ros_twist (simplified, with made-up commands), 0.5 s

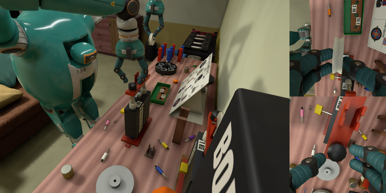R 461 -123 336, 3 8 -100, 93 37 6, 33, tips 0 -26 146, 12 24 147, -12 24 147. L 413 213 414, -4 0 -100, 100 -1 -4, 9, tips 0 13 145, 12 -13 146, -12 -13 146. Base. Camera 675 -569 623, -28 75 -60, 93 37 4

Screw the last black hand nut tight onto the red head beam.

right_twist: {linear: {x: 0.001, y: -0.002, z: -0.001}, angular: {x: -0.02, y: -0.14, z: 2.10}}
right_gripper: {position: 0.033}
right_thumb: {thumb_x: 0.000, thumb_y: 0.000, thumb_z: 0.000}
right_index: {index_x: 0.000, index_y: 0.000, index_z: 0.000}
right_middle: {middle_x: 0.000, middle_y: 0.000, middle_z: 0.000}
left_twist: {linear: {x: 0.000, y: 0.000, z: 0.000}, angular: {x: 0.00, y: 0.00, z: 0.00}}
left_gripper: {position: 0.000}
left_thumb: {thumb_x: 0.000, thumb_y: 0.000, thumb_z: 0.000}
left_index: {index_x: 0.000, index_y: 0.000, index_z: 0.000}
left_middle: {middle_x: 0.000, middle_y: 0.000, middle_z: 0.000}
cmd_vel: {linear: {x: 0.000, y: 0.000}, angular: {z: 0.000}}
